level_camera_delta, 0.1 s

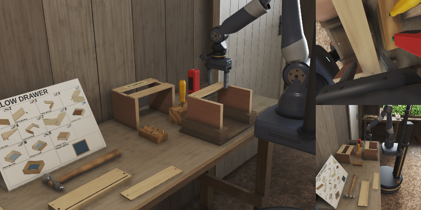R 251 539 1634, 0 100 0, -73 0 68, 72. Base. Camera 714, -1 36 93, 100 3 0

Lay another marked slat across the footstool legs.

R500494500
